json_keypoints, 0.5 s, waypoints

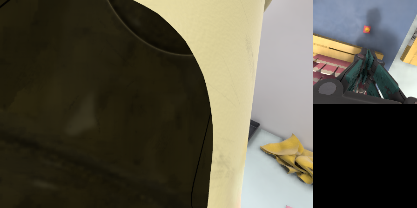R 851 -75 863, -1 0 -100, 85 -53 -1, 1. Camera 232 -288 1229, 83 18 -53, 25 -97 6
{"arm": {"points": [852.6, -74.7, 983.2, 842.6, -69.1, 863.3, 860.3, -80.1, 863.1]}}

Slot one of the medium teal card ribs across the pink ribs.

{"arm": {"points": [851.8, -75.2, 975.1, 842.4, -69.8, 855.2, 859.4, -80.4, 855.1]}}
